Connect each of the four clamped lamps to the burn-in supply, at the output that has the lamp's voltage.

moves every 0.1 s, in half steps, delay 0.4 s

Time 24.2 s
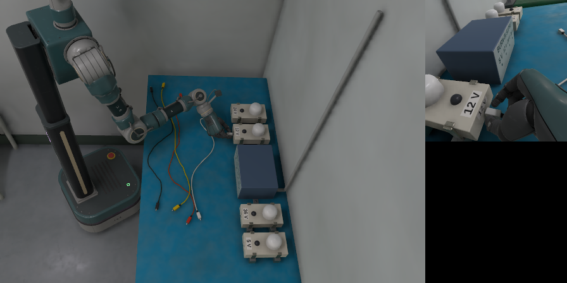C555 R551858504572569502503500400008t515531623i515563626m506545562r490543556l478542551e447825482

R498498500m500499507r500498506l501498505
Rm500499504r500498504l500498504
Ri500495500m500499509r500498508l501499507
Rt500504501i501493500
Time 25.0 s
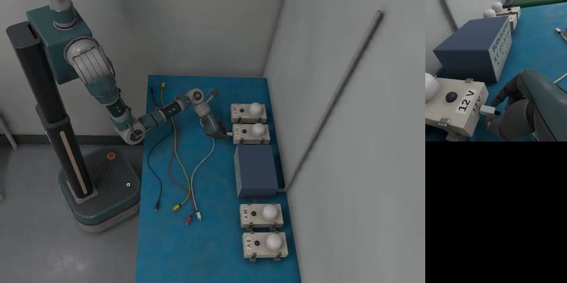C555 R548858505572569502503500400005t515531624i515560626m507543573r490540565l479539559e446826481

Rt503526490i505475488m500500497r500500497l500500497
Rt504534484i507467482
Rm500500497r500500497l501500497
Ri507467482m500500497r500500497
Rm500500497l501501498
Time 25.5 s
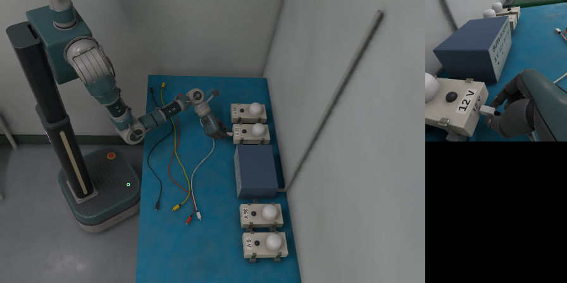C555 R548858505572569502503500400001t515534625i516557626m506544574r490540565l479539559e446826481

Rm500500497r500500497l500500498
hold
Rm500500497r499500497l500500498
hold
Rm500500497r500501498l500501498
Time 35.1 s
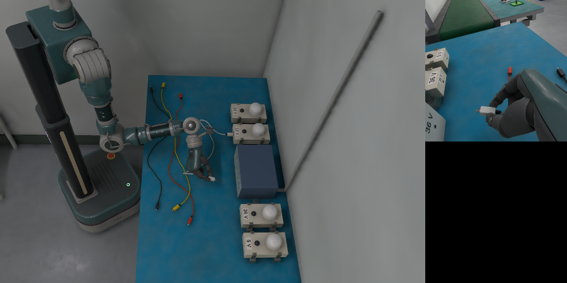C555 R529849447564571472459501409000t515536624i516557625m506545563r490542556l478542551e428828470

R553538511500462498500t503521492i504480491e513492473
R536526501500476500500t503524490i504476489e514490475
R516512498500490500500t503527488i505473487
R504500500t503525489i504475488
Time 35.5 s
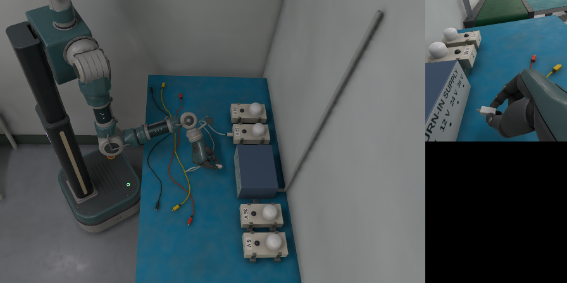C555 R538853461570571491487500401000t515536624i516557625m506545562r490543556l478542551e429827468

Rt503517494i501483493
Rt504515495i502484494
Ri502484494
hold
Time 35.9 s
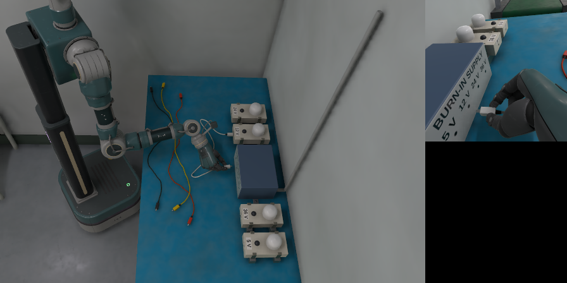C555 R545858461571571501502500400000t513536624i517557626m506545562r490543555l478542551e430826464

hold
hold
R504498500500514500500
R510498501500526502500
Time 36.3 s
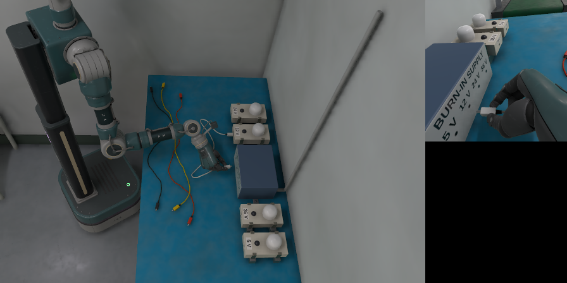C555 R545858461571571501502500400000t513536624i516558626m506545562r490543555l478542551e430826464

R510498503500524502500t503517494i503482493
R504498502500516502500t503516495i503483494
hold
hold
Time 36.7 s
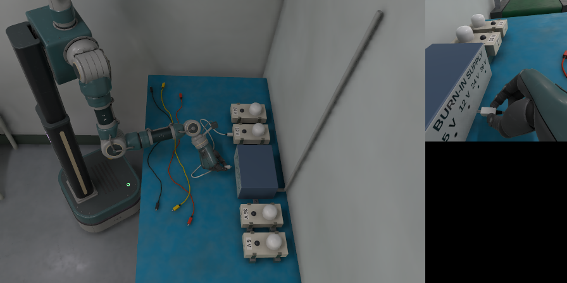C555 R545858461571571497495500400000t513536624i516558626m506545562r490543555l478542551e434827469

hold
hold
R506496501
R510494501
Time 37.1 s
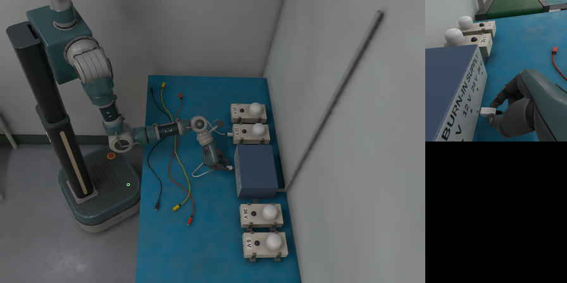C555 R547858461569572490486500401000t513536624i516557626m506545562r490543555l478542551e437827472

R510496501
R506498501
R506498501
R506498501
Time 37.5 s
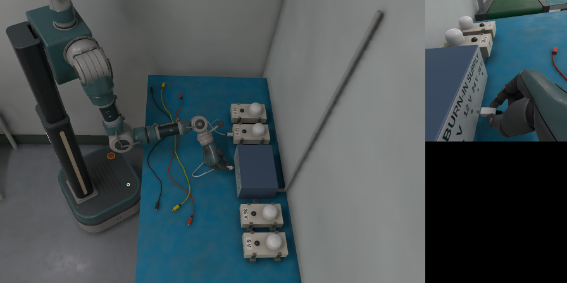C555 R548857461569572490486500401000t513536624i516557626m506545562r490543555l478542551e438826472

R508498503
R513498505
R515498507t504519493i503480492
R517498508t505523491i504476489
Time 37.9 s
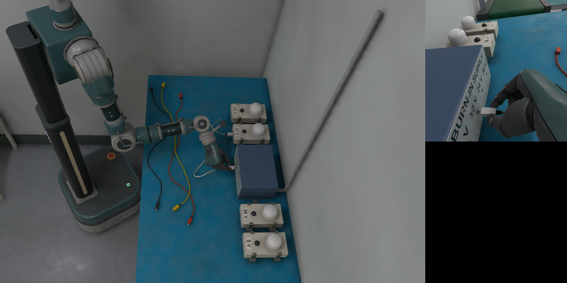C555 R550857461569572490486500401000t513536624i516557626m506545562r490543555l478542551e440826473

R517500508t506525489i505473487
R517500508t507528488i506470485
R515500511t508530486i506467483
Rt508531485i506465481
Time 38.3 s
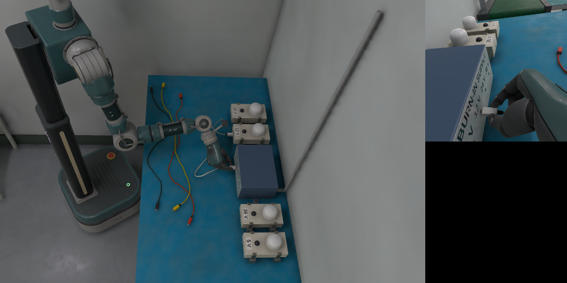C555 R552857462569572489485500401000t511537624i516558626m506545562r490543555l478542551e442826474

R511500511
hold
hold
hold
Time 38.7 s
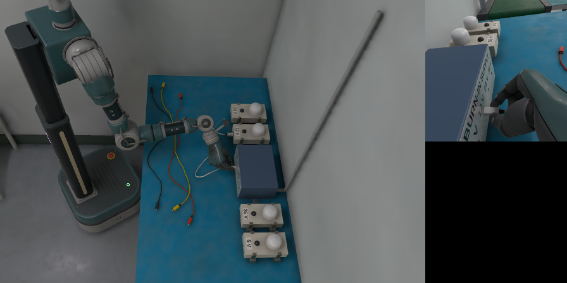C555 R553857462569572489484500401000t509540623i516559626m506545562r490543555l478542551e443825475

R504498502
R499498494
R495498494e494500482
R496498496t508523490i505473487
Rt502508498i501490497
R500498500t499500500i500501500
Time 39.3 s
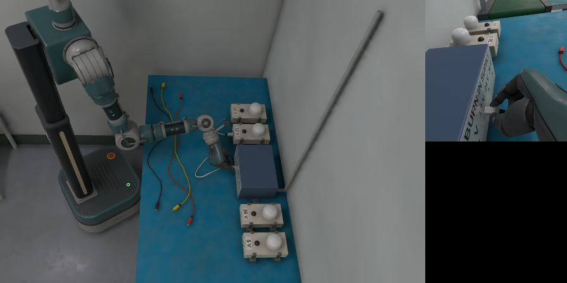C555 R553857462569572490485500401000t509539623i516559626m506545562r490543555l478542551e443825475

Rt500500499i500502500
R500500500t501499499i500502500
Rt501499500i500502500
R498498500t502495500i500505499m500500502r500499501l500499501
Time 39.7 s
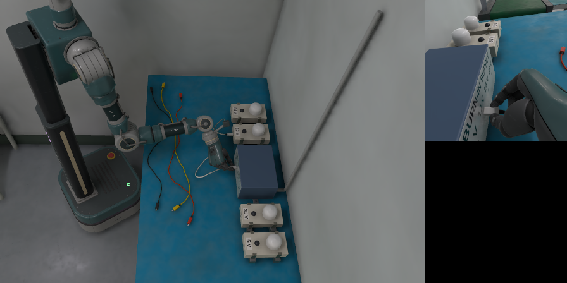C555 R553857461569572490486500401000t508537623i516559626m506545562r490543555l478542551e443825473

Rt504492501i499505499m500497504r500497503l501497503
Rt506493501m500500505r500499505l501497504
Rt504497501i499501500m500498505r500499504l501499505
R490486503500498500500m500500507r500499506l500500503
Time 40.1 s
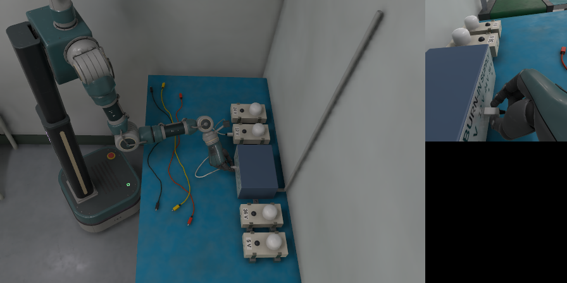C555 R553858461569572490486500401004t509534623i516562626m506545563r490543556l478542551e443825473

R478466504500496500500t501500500i500499500r500499505l500500502
R465454513500488500500m500501504r500500504l500500502
R457454530498474500500r500500502
R452464547498466500500m500501502l501500502
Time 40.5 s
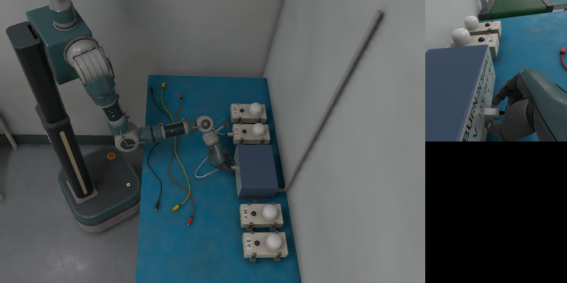C555 R552857461569572490486500401011t514528624i515566625m506542570r490541562l478539556e442826473

R453480559500462500500e446498461
R456492565500460500500e450496461
R458496566498460500500l500500501e454494462
R458498566498460498500e459492466
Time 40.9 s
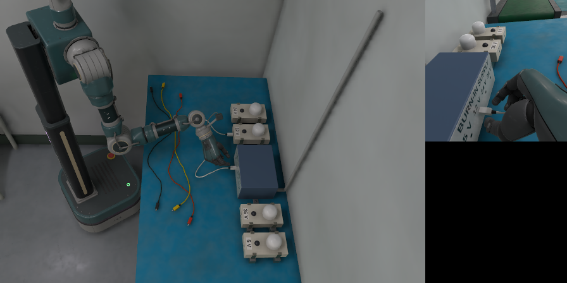C555 R544848467569572501502499400011t514528624i515566625m506543574r490540566l478539558e432827468

R458498568500460500500e464488463
R458500568500462500500e470488463
R458498568500462500500
R458500566500460500500
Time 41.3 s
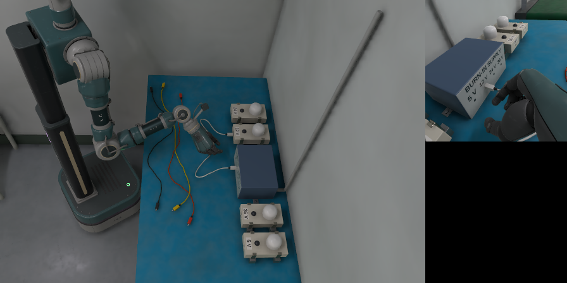C555 R536847482566572520530499405011t514528624i515566625m506544574r490540566l479539560e422826461

R460498566500460500500
R460500568500460500500e496482462
R461498570498460500500e506482461
R460500568498460500500e511482465
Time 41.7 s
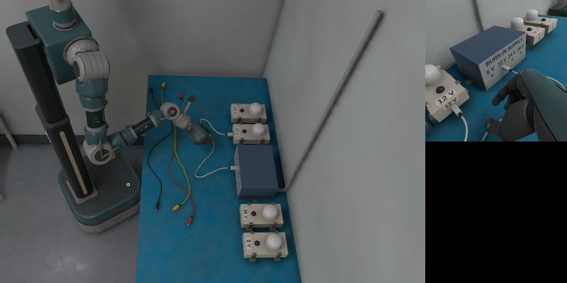C555 R527847497557573538556499417011t514528624i515566625m506544574r490540566l478539560e417823454

R460500568500462500500e515482468
R460500568500462500500
R461498570500460500500
R461498570500460500500
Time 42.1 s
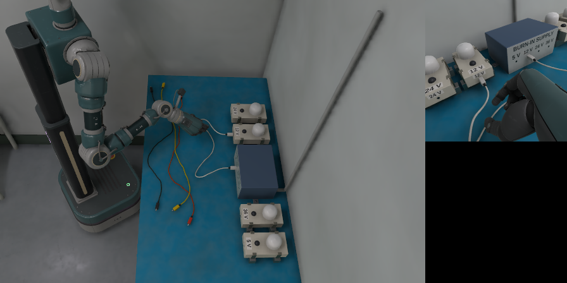C555 R518847512544573552577498436011t514528624i515566625m506544574r490540566l478539560e417820447

R461498570498460502500
R461502570498460502500e549486483
R463504570500460500500e553486487
R462512568500462500500e552488493
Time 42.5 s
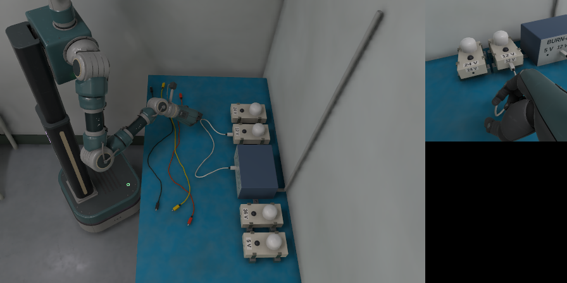C555 R510847527528573562592499461011t514528624i515566625m506544574r490540566l478539560e422817442

R464522566500462500500
R466534562500460500500
R469542557500460500500
R476538543498468500500
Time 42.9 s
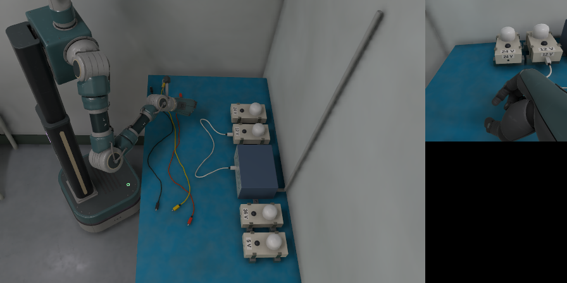C555 R501848542509574567599499488011t514528624i515566625m506544574r490540566l478539560e432815440

R486524521498482500500
R493510509500492500500
R496502502
hold
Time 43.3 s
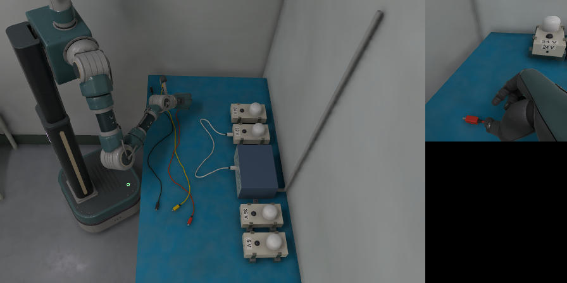C555 R494856554490574566599499515011t514528624i515566625m506544574r490540566l478539560e442813442

hold
hold
hold
R497510514
R499522526
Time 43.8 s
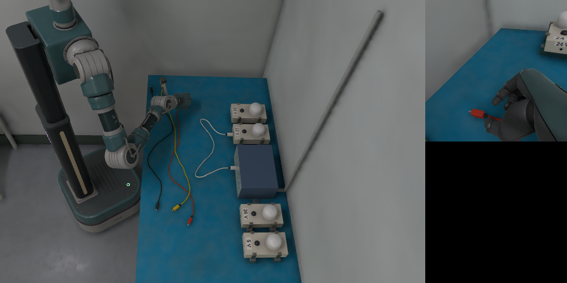C555 R493858554488574566598500519011t514528624i515566625m506544574r490540566l478539560e443813442

R498532536
R498536536
R497532528
R498524516
R497516508500500500500
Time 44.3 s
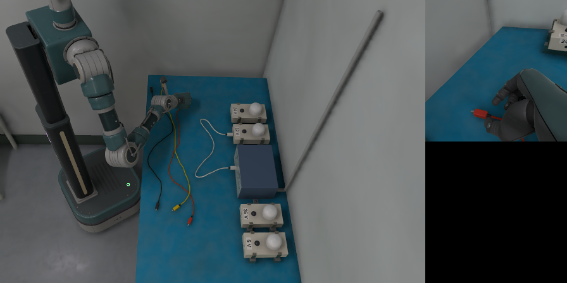C555 R494862559488574566598500519011t514528624i515566625m506544574r490540566l478539560e443816447

R498510502
R498506500
Ri500499500
Rt499504499i500494498m500500499r500500499l500500499
